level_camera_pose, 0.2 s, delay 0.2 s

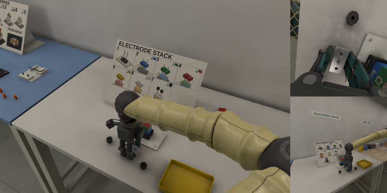R -51 726 555, 0 100 0, 48 0 88, 44. Base. Camera 744, 0 64 77, 100 -1 0
R487682389500600500548500588044 B500500500

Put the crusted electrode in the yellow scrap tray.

R487670389500600500548500588045
